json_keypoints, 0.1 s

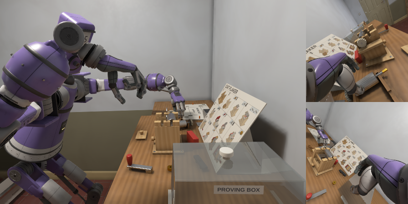R 490 -340 318, 19 9 -98, 89 41 21, 38, tips 15 20 124, 24 73 125, 6 73 125, -10 41 66. L 652 152 89, 6 -15 -99, -35 93 -16, 52, tips 15 -13 125, 23 -80 126, 6 -80 126, -10 -41 66. Base. Camera 604 -874 437, -9 96 -25, 100 8 -6
{"right": {"points": [466.5, -350.3, 435.7, 463.8, -351.7, 312.3, 515.2, -327.9, 324.5], "thumb": [14.9, 20.3, 123.9], "index": [23.6, 73.2, 125.3], "middle": [6.2, 73.3, 125.4], "ring": [-9.9, 40.8, 65.6]}, "left": {"points": [645.0, 168.9, 207.5, 639.9, 184.7, 83.4, 664.7, 118.3, 94.7], "thumb": [14.5, -13.2, 124.6], "index": [23.3, -79.8, 125.7], "middle": [6.3, -80.1, 125.6], "ring": [-10.0, -40.7, 65.7]}, "base": [0.0, 0.0, 0.000]}

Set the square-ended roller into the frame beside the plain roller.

{"right": {"points": [466.7, -350.3, 435.6, 463.8, -351.8, 312.2, 515.5, -327.8, 324.4], "thumb": [14.5, 20.4, 123.9], "ring": [-9.9, 40.7, 65.0]}, "left": {"points": [647.0, 166.7, 189.6, 640.9, 183.1, 65.5, 665.9, 116.3, 76.5], "thumb": [14.6, -12.9, 124.6], "index": [23.3, -80.0, 125.7], "middle": [6.2, -80.2, 125.5], "ring": [-10.0, -40.7, 65.8]}, "base": [0.1, -0.1, 0.000]}
